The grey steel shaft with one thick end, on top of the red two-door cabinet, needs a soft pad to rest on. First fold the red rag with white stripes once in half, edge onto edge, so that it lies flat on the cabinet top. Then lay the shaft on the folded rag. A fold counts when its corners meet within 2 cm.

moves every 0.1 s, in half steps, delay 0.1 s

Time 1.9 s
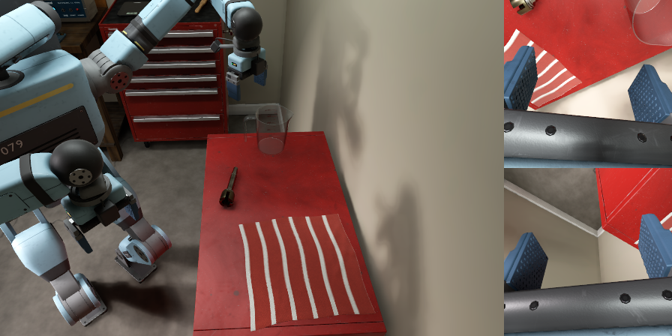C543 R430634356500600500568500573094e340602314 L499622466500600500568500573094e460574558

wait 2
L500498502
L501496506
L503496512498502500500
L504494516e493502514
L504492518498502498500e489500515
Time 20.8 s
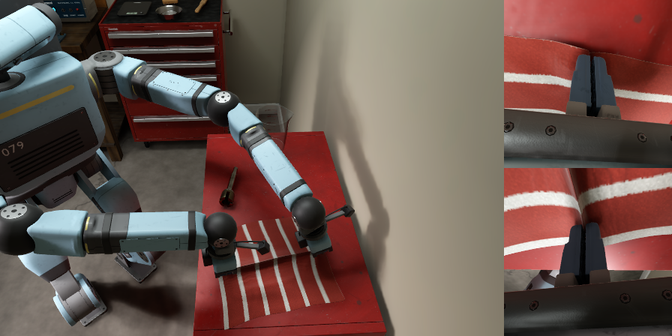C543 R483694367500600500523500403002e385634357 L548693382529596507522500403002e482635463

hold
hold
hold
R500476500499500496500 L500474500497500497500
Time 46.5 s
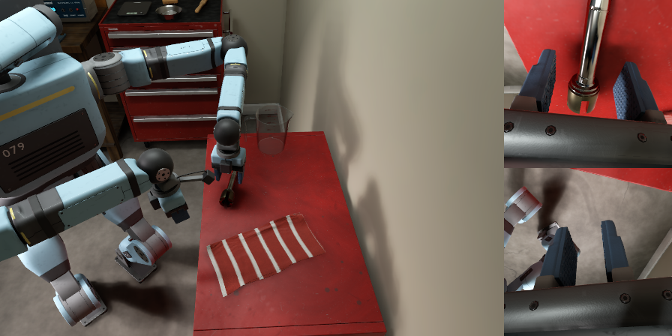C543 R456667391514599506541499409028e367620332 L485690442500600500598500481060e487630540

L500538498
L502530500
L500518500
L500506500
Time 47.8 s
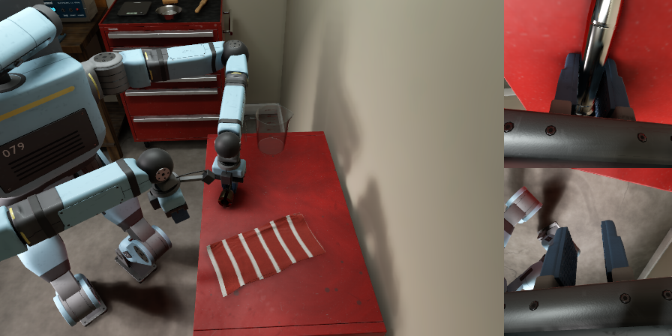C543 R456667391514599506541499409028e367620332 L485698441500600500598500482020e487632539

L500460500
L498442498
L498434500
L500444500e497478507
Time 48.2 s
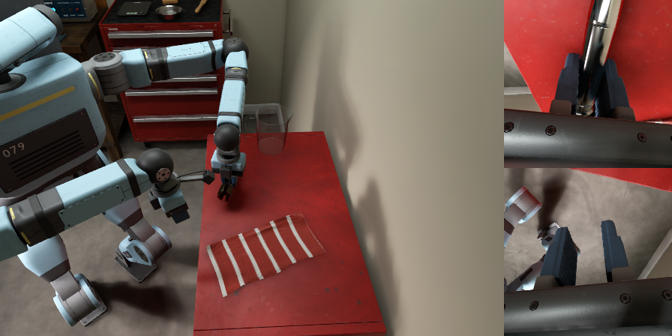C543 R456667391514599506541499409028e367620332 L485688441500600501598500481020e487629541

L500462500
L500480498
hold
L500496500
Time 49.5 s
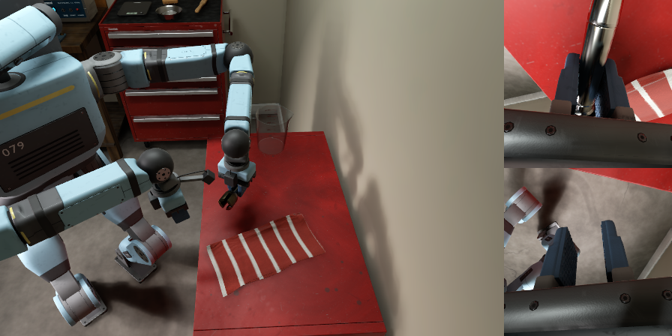C543 R456667391514599506541499409028e367619332 L492683423500600500588500453020e491627525

L529496428498534498500e506498427
L528496426498534498500e504500425
L527496428498534500500e501500430
L527494428498536500500
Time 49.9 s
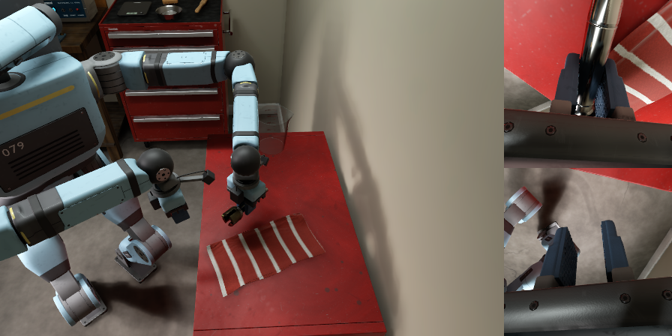C543 R456667391514599506541499409028e367619332 L499683405499600500571500429020e492627504

L529494428498536500500
L526498433498534500500
L524504441498532498500
L521514448498524498500
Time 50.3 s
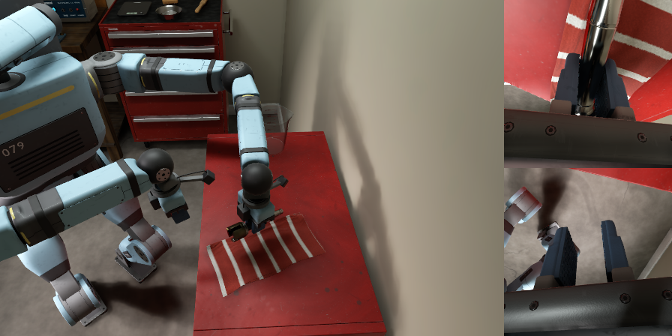C543 R456667391514599506541499409028e367619332 L505684390499600500550500413020e491629489

L518524455498516500500
L513534468500510500500e492512463
L508540482500506500500
L504534491
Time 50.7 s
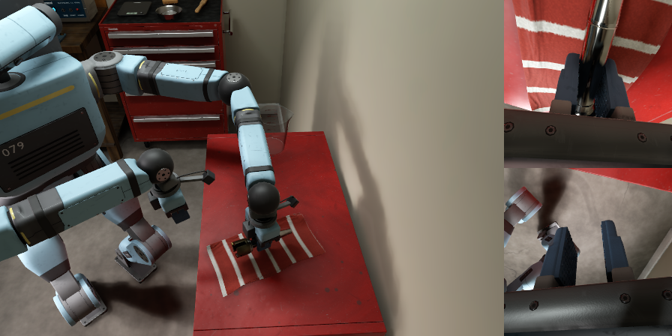C543 R456667391514599506541499409028e367619332 L508692383499600500542500409020e489632480

L501522494
L500516498
L500514500
L500506500
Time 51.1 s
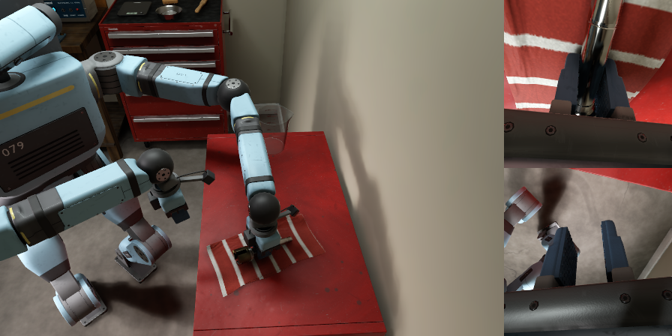C543 R456667391514599506541499409028e367619332 L508697382499600499542500409020e488635479

hold
hold
L500496500
L500496500
hold
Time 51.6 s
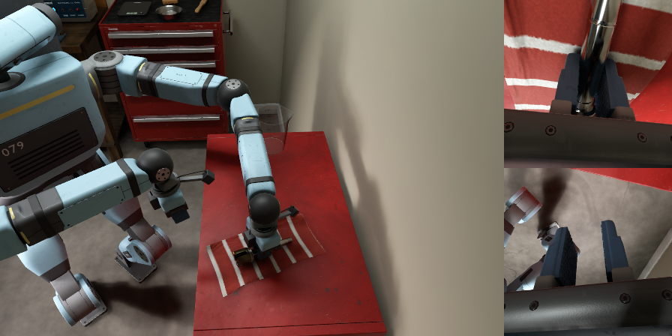C543 R456667391514599506541499409028e367619332 L508697382499600499542500409020e488635479

hold
L500504500500500500531
hold
hold
hold
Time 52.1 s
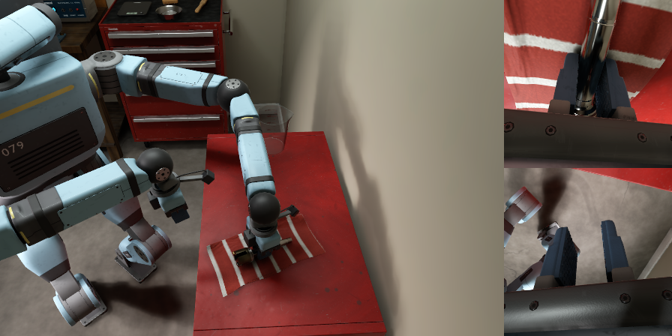C543 R455667391514599506541499409028e367619332 L508697382499600499542500409043e488635479

L500498500
L500478500
L500454502
L495434507
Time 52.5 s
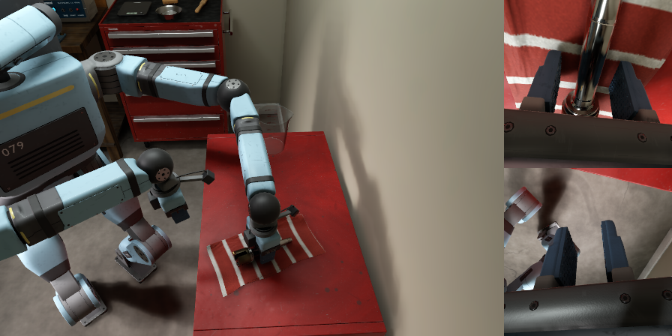C543 R456667391514599506541499409028e367619332 L508694382499600499542500409051e488633480

L487422513e505460521
L473414527e508452533
L460414540
L455420547
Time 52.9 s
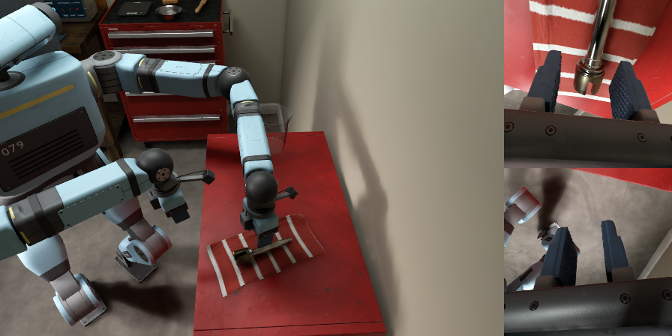C543 R455667391514599506541499409028e367619332 L504676386499600499542499409051e490624487

L457426547
L463442537
L475460524
L487482513
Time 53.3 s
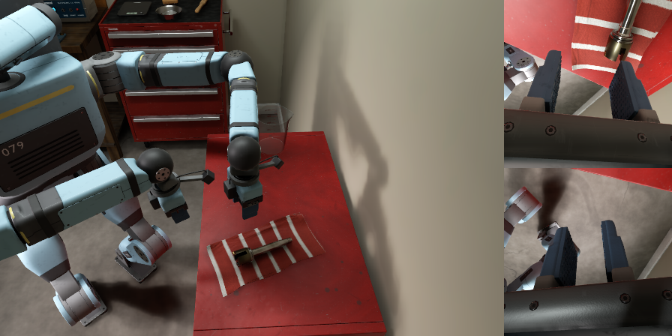C543 R455667391514599506541499409028e367619332 L495662395500600499542499409051e491619496

hold
L500500500
hold
hold
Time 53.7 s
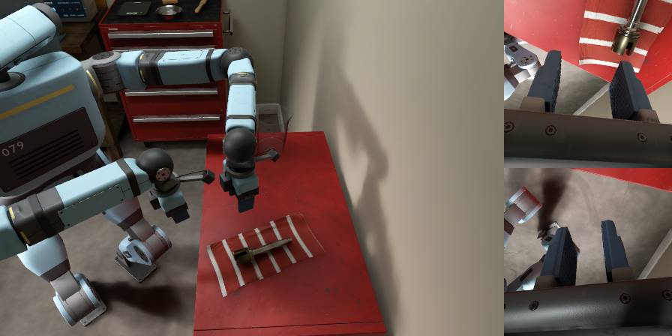C543 R456667391514599506541499409028e367619332 L494660396499600499542500409051e491619497

hold
L500500500
hold
hold
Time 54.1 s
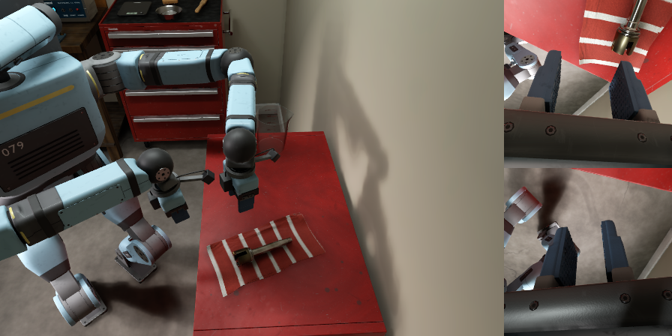C543 R456667391514599506541499409028e367619332 L494660396499600499542500409051e491619497

hold
hold
hold
hold
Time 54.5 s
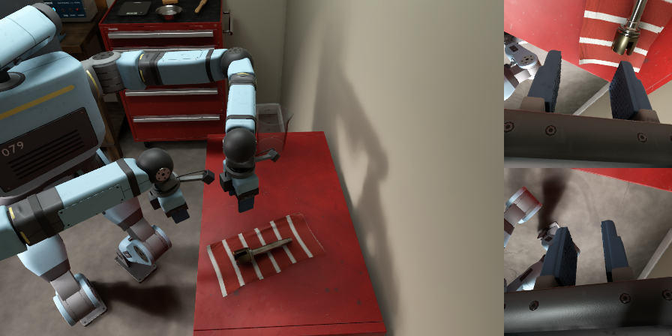C543 R456667391514599506541499409028e367619332 L494660396499600499542500409051e491619497

done
